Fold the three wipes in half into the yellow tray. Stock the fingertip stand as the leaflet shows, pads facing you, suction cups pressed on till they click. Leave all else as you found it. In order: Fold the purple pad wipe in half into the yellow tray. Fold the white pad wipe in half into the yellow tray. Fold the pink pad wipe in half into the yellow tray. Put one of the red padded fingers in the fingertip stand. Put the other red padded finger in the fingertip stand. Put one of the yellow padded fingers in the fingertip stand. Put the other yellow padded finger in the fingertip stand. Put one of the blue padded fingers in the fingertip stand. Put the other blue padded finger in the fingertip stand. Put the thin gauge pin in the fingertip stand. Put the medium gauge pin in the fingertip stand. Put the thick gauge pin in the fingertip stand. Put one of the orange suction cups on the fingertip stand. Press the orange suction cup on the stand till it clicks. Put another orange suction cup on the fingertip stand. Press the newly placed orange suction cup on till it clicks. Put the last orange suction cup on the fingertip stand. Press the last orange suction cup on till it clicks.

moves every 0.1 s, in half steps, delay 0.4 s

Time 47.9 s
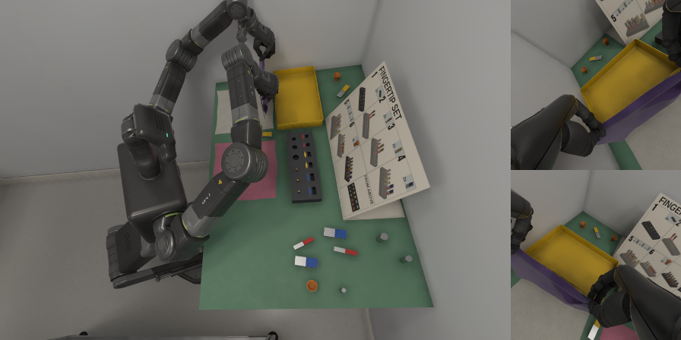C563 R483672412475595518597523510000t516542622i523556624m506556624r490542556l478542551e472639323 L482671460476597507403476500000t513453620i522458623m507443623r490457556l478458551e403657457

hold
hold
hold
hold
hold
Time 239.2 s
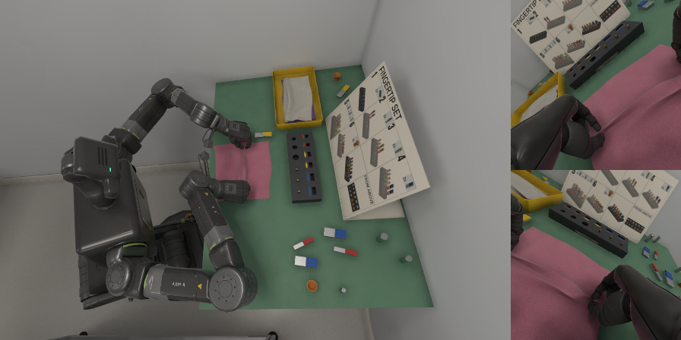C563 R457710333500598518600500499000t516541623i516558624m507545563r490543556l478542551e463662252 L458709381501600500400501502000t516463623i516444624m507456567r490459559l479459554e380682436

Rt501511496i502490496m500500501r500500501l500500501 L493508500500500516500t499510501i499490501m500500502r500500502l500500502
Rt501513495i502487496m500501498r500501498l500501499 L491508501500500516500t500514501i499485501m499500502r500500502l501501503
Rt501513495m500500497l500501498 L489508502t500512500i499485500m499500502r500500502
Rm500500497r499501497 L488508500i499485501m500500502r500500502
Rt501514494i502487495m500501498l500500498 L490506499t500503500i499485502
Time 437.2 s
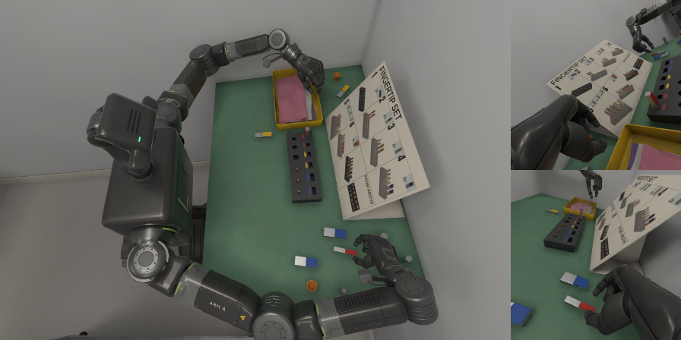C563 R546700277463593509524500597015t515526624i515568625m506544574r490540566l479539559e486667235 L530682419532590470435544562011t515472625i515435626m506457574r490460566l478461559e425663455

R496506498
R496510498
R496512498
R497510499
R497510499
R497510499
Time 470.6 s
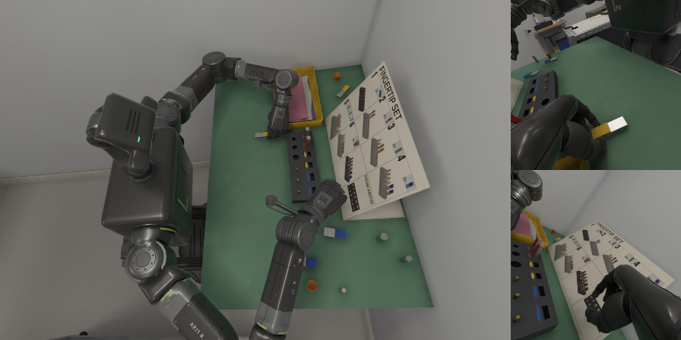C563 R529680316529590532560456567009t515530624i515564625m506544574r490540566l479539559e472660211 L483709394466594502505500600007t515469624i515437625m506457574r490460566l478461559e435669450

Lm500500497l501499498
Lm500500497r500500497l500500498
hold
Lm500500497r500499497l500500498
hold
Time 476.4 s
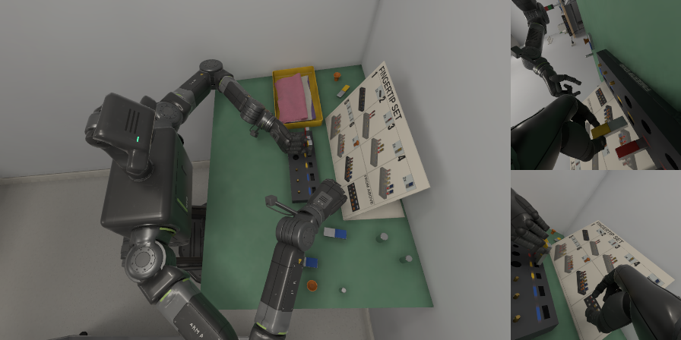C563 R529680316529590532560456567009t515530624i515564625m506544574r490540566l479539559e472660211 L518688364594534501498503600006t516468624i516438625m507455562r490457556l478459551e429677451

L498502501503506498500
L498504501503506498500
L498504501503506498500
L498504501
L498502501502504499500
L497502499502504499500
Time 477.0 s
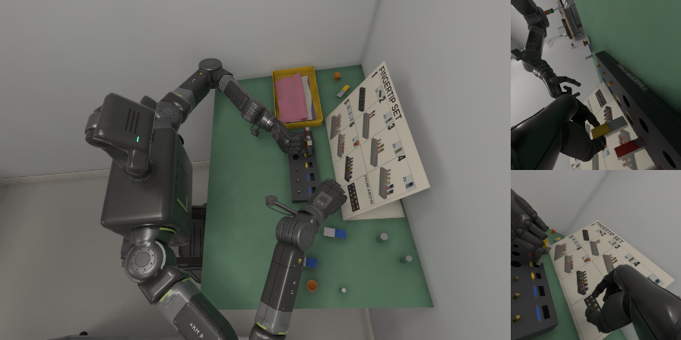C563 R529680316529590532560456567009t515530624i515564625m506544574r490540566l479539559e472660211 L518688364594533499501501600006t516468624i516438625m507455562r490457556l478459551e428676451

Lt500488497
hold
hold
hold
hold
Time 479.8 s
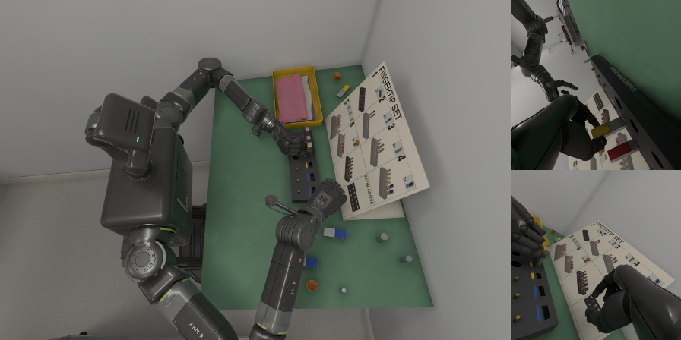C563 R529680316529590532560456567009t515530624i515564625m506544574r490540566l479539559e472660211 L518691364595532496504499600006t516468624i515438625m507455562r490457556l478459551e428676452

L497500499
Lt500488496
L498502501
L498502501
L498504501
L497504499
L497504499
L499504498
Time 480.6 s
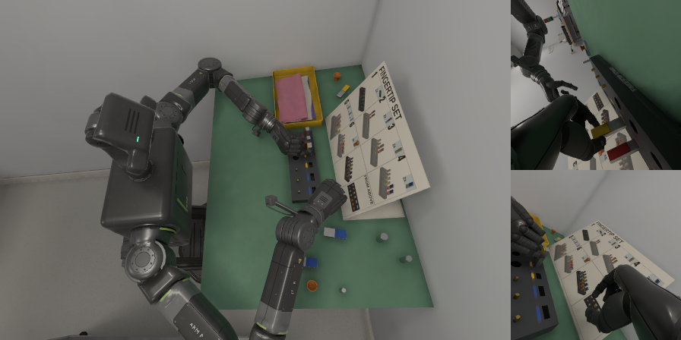C563 R529680316529590532560456567009t515530624i515564625m506544574r490540566l479539559e472660211 L518692364595532496505499600006t515468624i515438625m507455562r490457556l478459551e427676452

L499504498
L497504499
L497504499
L497504499
L498506501
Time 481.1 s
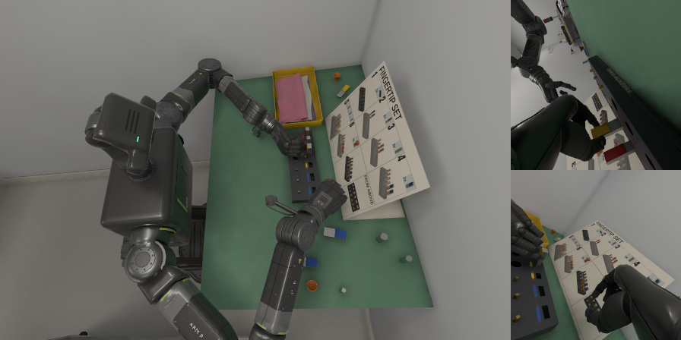C563 R529680316529590532560456567009t515530624i515564625m506544574r490540566l479539559e472660211 L518693364595532496505499600006t515467624i515438625m507455562r490457556l478459551e427677452

L498506501
L498504501
L499504498
L497504499
hold
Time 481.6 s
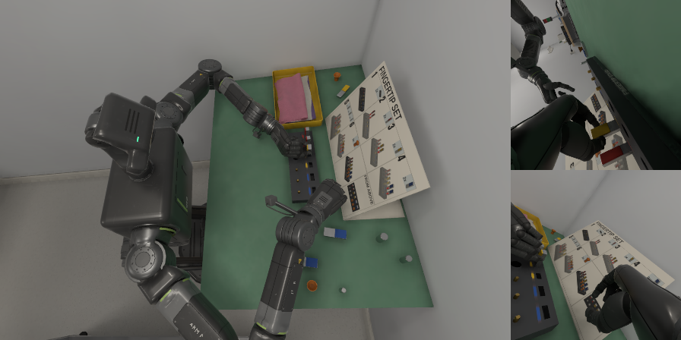C563 R529680316529590532560456567009t515530624i515564625m506544574r490540566l479539559e472660211 L518695365595532496505499600006t515467624i515438625m507455562r490457556l478459551e427678452

hold
L497502499501500502500
hold
L497498499500500500500
hold
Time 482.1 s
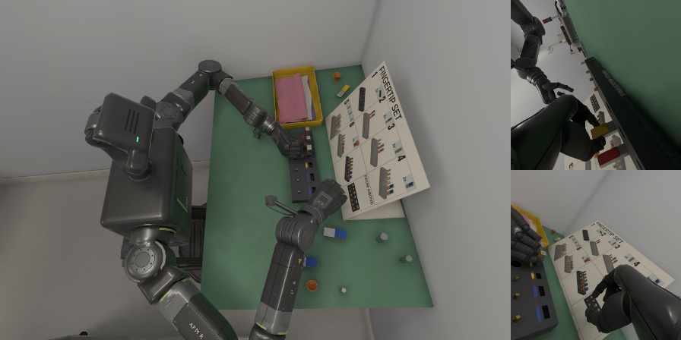C563 R529680316529590532560456567009t515530624i515564625m506544574r490540566l479539559e472660211 L518696364595532496505499600006t515467624i515438625m507455562r490457556l478459551e426678451

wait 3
Lt502489497
Lt502490497i502512496
L500498500503500501500t501495499i501505499
Lt499500500i500499500
Lt500501500i500499500
L497498499t500502500i500499500
Lt500502500i500498500
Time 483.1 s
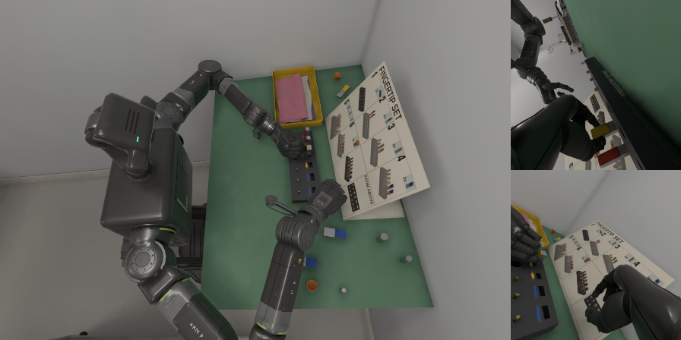C563 R529680316529590532560456567009t515530624i515564625m506544574r490540566l479539559e472660211 L518696364595532496505499600006t515468624i515438625m507455562r490457556l478459551e426678451

Lt500503500i500497500
Lt500504500m500500501r500500501l500500501
Lm500501505r500502504l500501503
Li500499500m500502507r500503505l501503504
Lt501501500m500502508r500501506l501502505
Lm500502504r500500503
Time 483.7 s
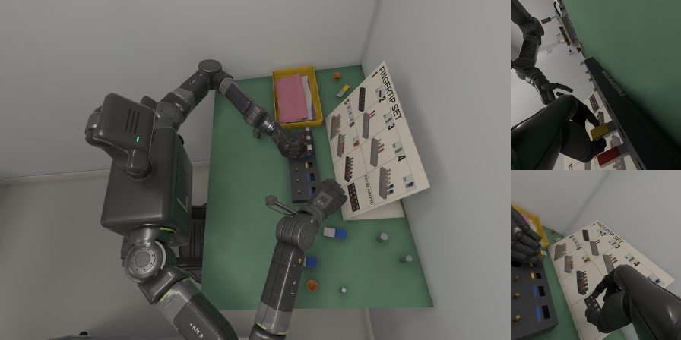C563 R529680316529590532560456567009t515530624i515564625m506544574r490540566l479539559e472660211 L518696365594533496504498600011t514471624i515434625m507455562r490457556l478459551e427678451

Lm500500502r500500502
L496496500m499500502r500500502l500500502
L491496501
L484494500m500499502r500500502l500500502
L478492499r500500502
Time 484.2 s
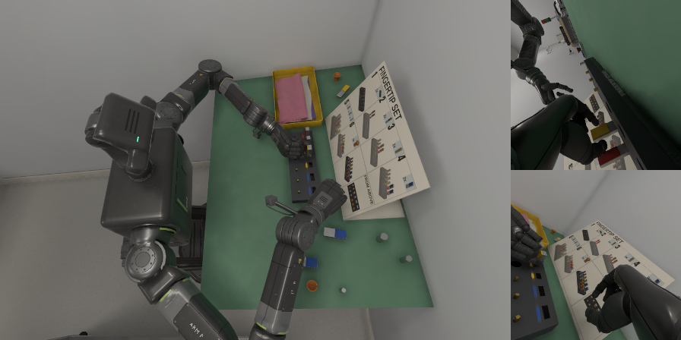C563 R529680316529590532560456567009t515530624i515564625m506544574r490540566l479539559e472660211 L518696364594533496505498600014t515474624i515432625m507458571r490459562l479461557e427678451

L474490499m500499501
L469488500
L472488500
L475490501
L484494500
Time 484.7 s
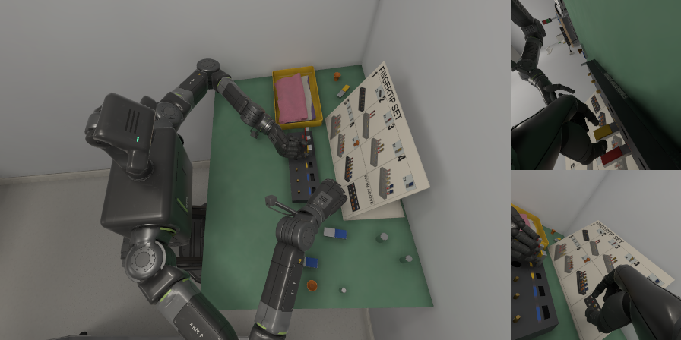C563 R529680316529590532560456567009t515530624i515564625m506544574r490540566l479539559e472660211 L515695365594533496505498600015t515474624i515432625m507457574r490459565l478461559e425677452

hold
hold
hold
Le503490501
Le507478503
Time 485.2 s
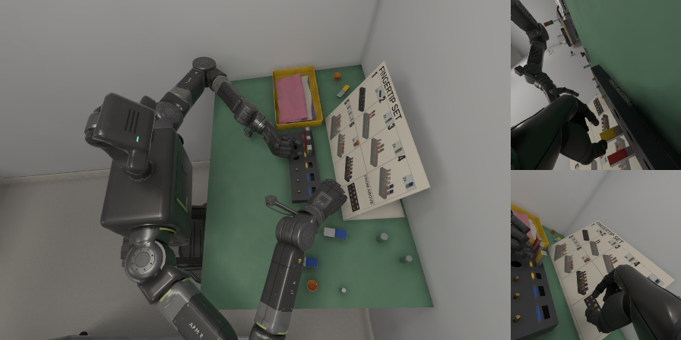C563 R529680316529590532560456567009t515530624i515564625m506544574r490540566l479539559e472660211 L510693365594533496504498600015t515474624i515432625m506457574r490459566l478461559e421676454

Le509464507
L497498499e510462506
Le509462504
Le508466505
Le510468501
Le510468501
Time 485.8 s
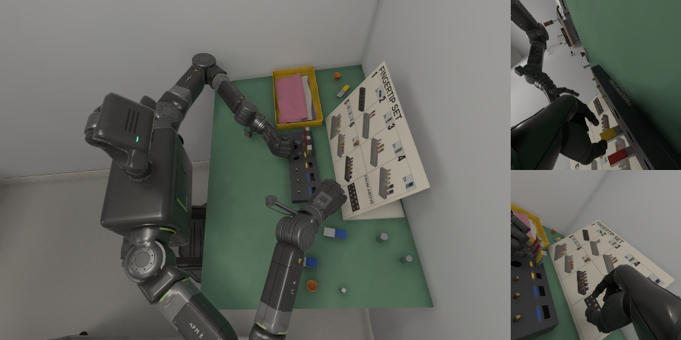C563 R529681316529590532560456567009t515530624i515564625m506544574r490540566l479539559e472660211 L510693365595532496504498600015t515474624i515432625m506457574r490459566l478461559e422672454

Le510466501
Le508466502
Le511468498
Le511468498
hold
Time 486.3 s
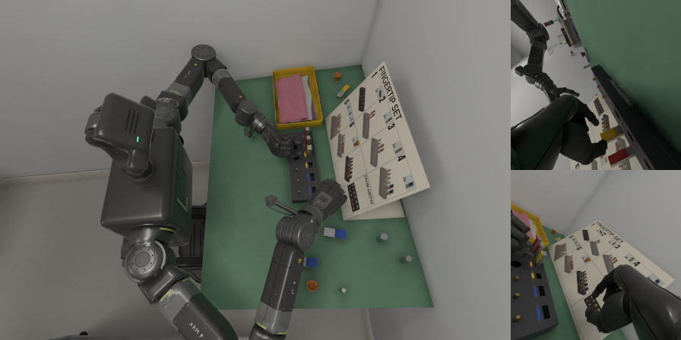C563 R529680316529590532560456567009t515530624i515564625m506544574r490540566l479539559e472660211 L510693365595532496505498600015t515474624i515432625m506457574r490459566l478461559e424664455

hold
hold
hold
L496484509498496504500t500503500i500498500
L495472519494490510500
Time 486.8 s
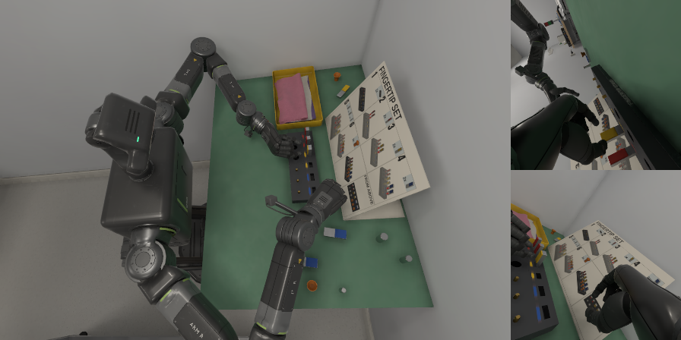C563 R529680316529590532560456567009t515530624i515564625m506544574r490540566l479539559e472660211 L510693365595532496505498600015t515474624i515432625m506457574r490459566l478461559e426657455

L495458531495484515500
L495452538494482517500e473454505
L496446544492482519500e465452507
L497444550490478522500
L503452556488476523500
L510460559489476525500
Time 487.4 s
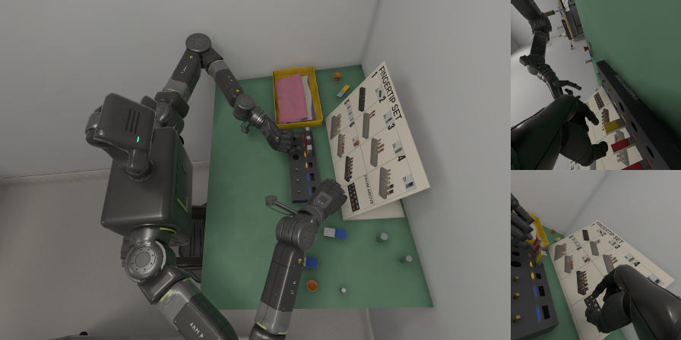C563 R529680316529590532560456567009t515530624i515564625m506544574r490540566l479539559e472660211 L509688369592539502497501600019t515477624i515430625m506457574r490459566l478461559e424653456

L517472564489476525500
L523480566491478524500
L525488569491476524500
L527488568490476522500
L528488567490478522500
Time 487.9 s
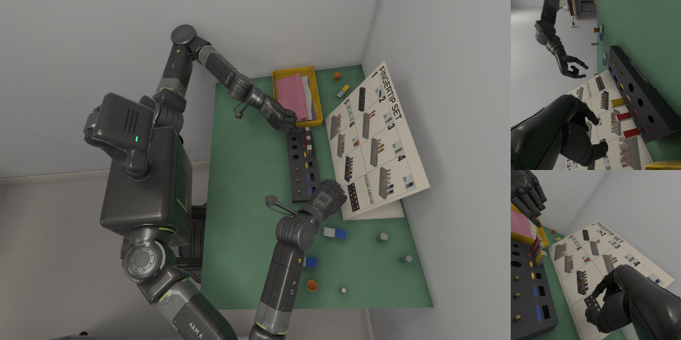C563 R529680316529590532560456567009t515530624i515564625m506544574r490540566l479539559e472660211 L510678383582556514479508597019t515477624i515430625m506457574r490459566l478461559e415644457

L529490569490478522500
L531492568490478522500
L533494567490478522500
L538496564492480521500
L540500560492480519500
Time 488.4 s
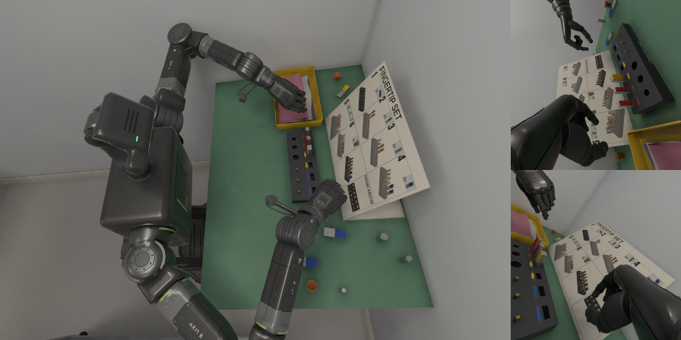C563 R529680316529590532560456567009t515530624i515564625m506544574r490540566l479539559e472660211 L516676400566572522459510591019t515477624i515430625m506457574r490459566l478461559e413642457

L547506556494482517500
L552510553495484515500
L556514548496486512500
L557518545496488512500
L557520541496488512500
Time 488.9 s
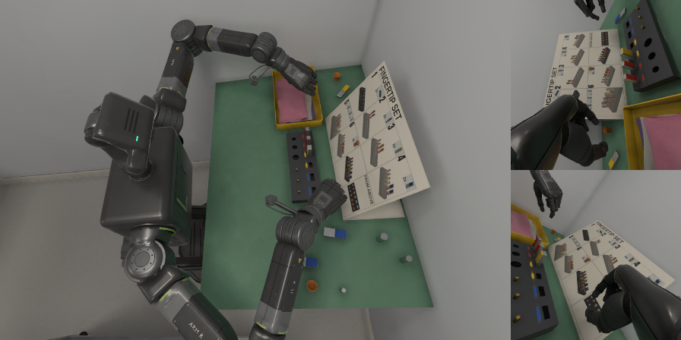C563 R529680316529590532560456567009t515530624i515564625m506544574r490540566l479539559e472660211 L524676416548584526442508581019t515477624i515430625m506457574r490459566l478461559e417639456

L559518540496488509500
L559518540496488509500e561492470
L559520540496490509500
L559520540496490509500
L558522538496490509500
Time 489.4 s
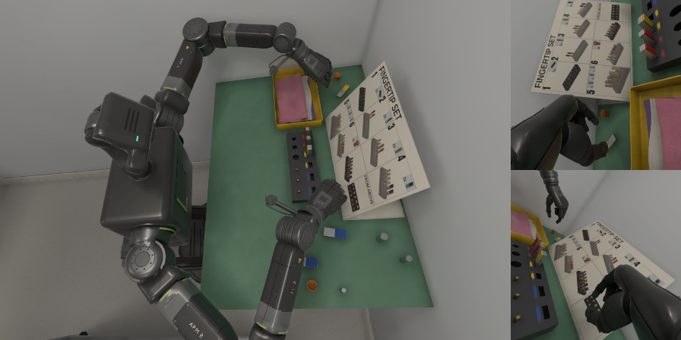C563 R529680316529590532560456567009t515530624i515564625m506544574r490540566l479539559e472660211 L538681428535590526433504574019t515477624i515430625m506457574r490459566l478461559e430637452

L553526534497492507500
L549528527500494504500
Ri501500500 L540530520
L535530516500498500500
L529530513
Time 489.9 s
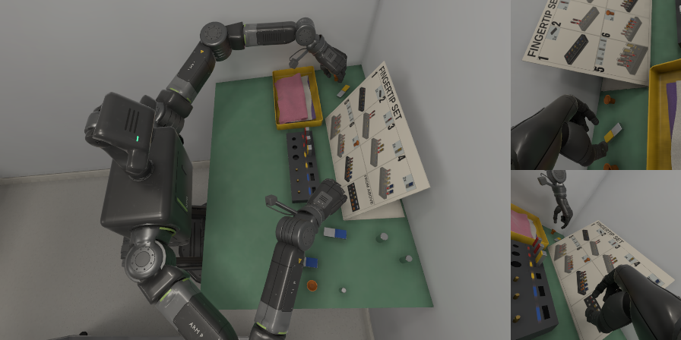C563 R529680316529590532560456567009t515530624i515564625m506544574r490540566l479539559e472659211 L552687438525594525427501568019t515477624i515430625m506457574r490459566l478461559e445638444

Ri499500500 L528526511
L524522509502500499500
L519520508
L515514505
L509510504
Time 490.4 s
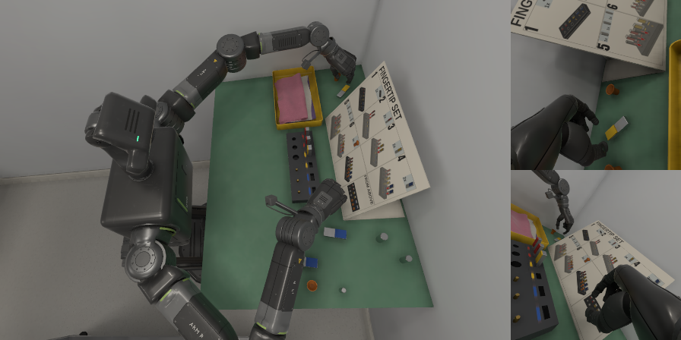C563 R529680316529590532560456567009t515530624i516564625m506544574r490540566l479539559e472659211 L561695443522594524425500567019t515477624i515430625m506457574r490459566l478461559e458644436

L505504501
hold
hold
hold
hold
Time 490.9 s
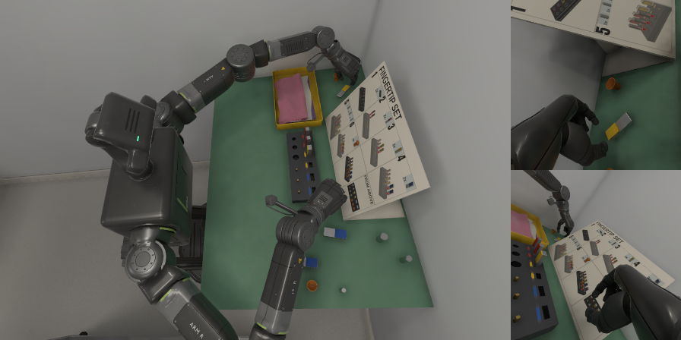C563 R529680316529590532560456567009t515530624i515564625m506544574r490540566l479539559e472659211 L566699444523594525426500567019t515477624i515430625m506457574r490459566l478461559e465650428

hold
L496496498
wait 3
L496500498
L496504498
L496508498
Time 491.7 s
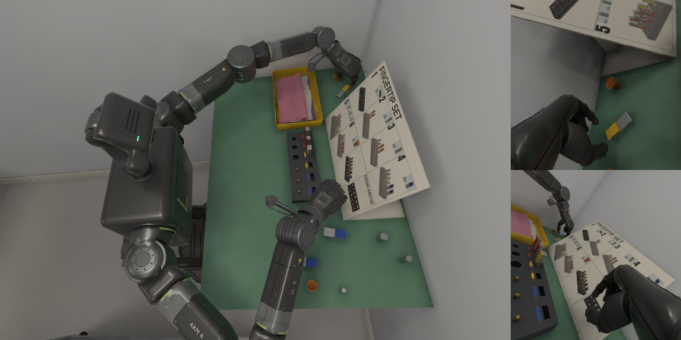C563 R529680316529590532560456567009t515530624i515564625m506544574r490540566l479539559e472659211 L566699445523594525426500567019t515477624i515430625m506457574r490459566l478461559e465650428

L498510497
L499510498
L499510498
L498510497
L496510498
L496510498
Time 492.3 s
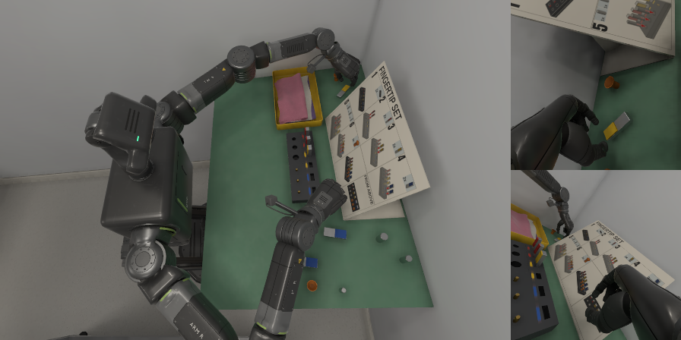C563 R529680316529590532560456567009t515530624i515564625m506544574r490540566l479539559e472659211 L566701445523594525425500567019t515477624i515430625m506457574r490459566l478461559e465651428

L497510499
L499510498
L499510498
L496510498
L496508498
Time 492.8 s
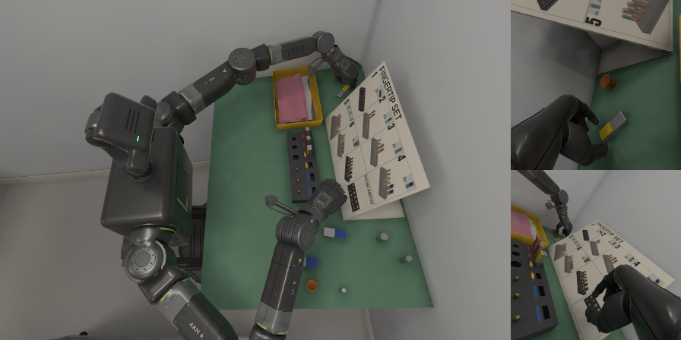C563 R529680316529590532560456567009t515530624i515564625m506544574r490540566l479539559e472659211 L566704444523594525425500567019t515477624i515430625m506457574r490459566l478461559e466653427

L496508500
L497506499
L496504498
L498500497
hold
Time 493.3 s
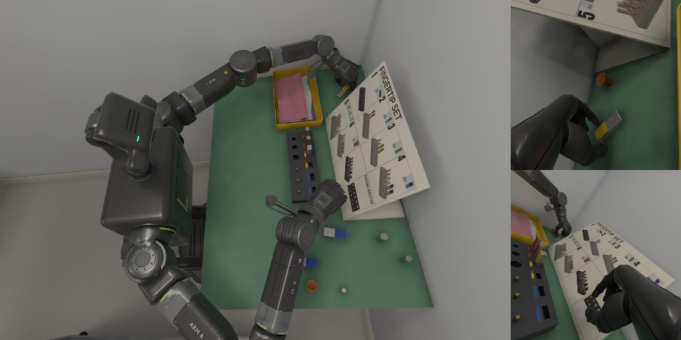C563 R529680316529590532560456567009t515530624i515564625m506544574r490540566l479539559e472659211 L566707444523594525425500567019t515477624i515430625m506457574r490459566l478461559e466654427

L496498498
hold
hold
Lt500499500i500501500
Lt500495500i500505500
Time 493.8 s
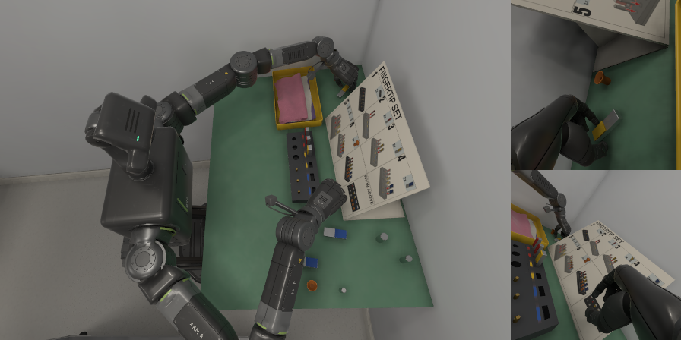C563 R529680316529590532560456567009t515530624i515564625m506544574r490540566l479539559e472659211 L566709444523594525425500567019t515477624i515430625m506457574r490459566l478461559e466655427

hold
Lt500496500i500505500
Lt500496500i500505500
Lt500496500i500505500
Lt500496500i500506500
Lt499500500i500502499
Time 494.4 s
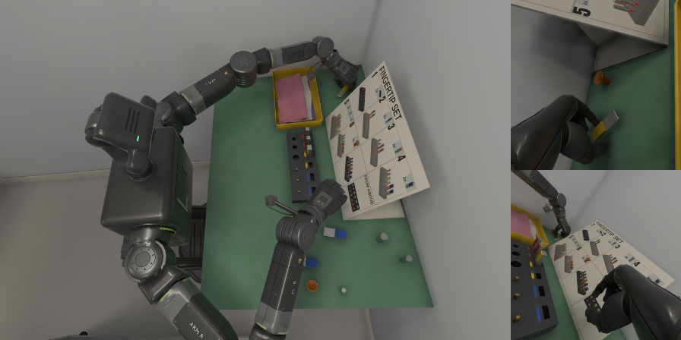C563 R529680316529590532560456567009t515530624i515564625m506544574r490540566l479539559e472659211 L566709444523594525425500567013t515473624i515433626m506457574r490459566l478461559e466655427

Lt500495499i501507498r500500499
Lt501490497i502511496m500500497r500500497l501499498
Lt501487496i502512496
Lm500500497r500500497l501499497
Lt501487496i502512496m500500497r500500497
